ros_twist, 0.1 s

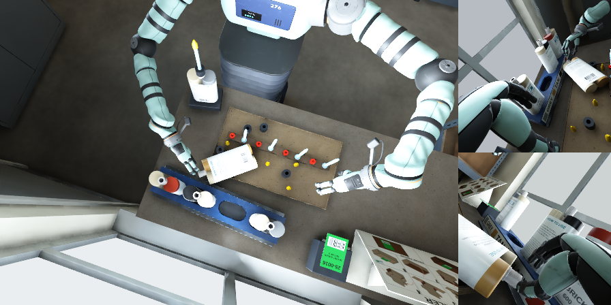R 614 -79 78, 28 52 -81, 65 52 56, 31, tips 13 17 105, 18 61 105, 3 61 105. L 549 341 272, -14 -15 -98, -73 68 0, 65, tips 12 -1 104, 18 -79 105, 4 -78 105. Base. Camera 721 90 1061, -20 -7 -98, -31 95 0

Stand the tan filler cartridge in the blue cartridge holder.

right_twist: {linear: {x: 0.013, y: 0.035, z: -0.049}, angular: {x: -0.01, y: 0.00, z: 0.09}}
right_gripper: {position: 0.031}
right_thumb: {thumb_x: 0.000, thumb_y: 0.000, thumb_z: 0.000}
right_index: {index_x: 0.000, index_y: 0.000, index_z: 0.000}
right_middle: {middle_x: 0.000, middle_y: 0.000, middle_z: 0.000}
left_twist: {linear: {x: 0.000, y: 0.000, z: 0.000}, angular: {x: 0.00, y: 0.00, z: 0.00}}
left_gripper: {position: 0.065}
left_thumb: {thumb_x: 0.000, thumb_y: 0.000, thumb_z: 0.000}
left_index: {index_x: 0.000, index_y: 0.000, index_z: 0.000}
left_middle: {middle_x: 0.000, middle_y: 0.000, middle_z: 0.000}
cmd_vel: {linear: {x: 0.000, y: 0.000}, angular: {z: 0.00}}
